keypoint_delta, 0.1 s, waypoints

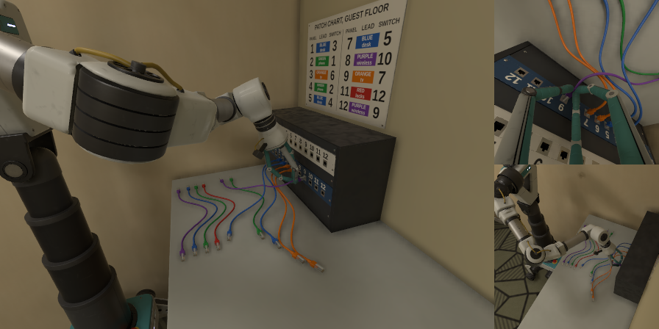R 121 344 658, 38 91 17, -41 0 91, 0, tips 0 -14 198, 4 0 199, -3 0 200. Base. Camera 1262, -3 40 92, 100 6 0

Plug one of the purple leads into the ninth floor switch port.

R512496502532500434470499570t500539480i451474464m549473463 B500501500
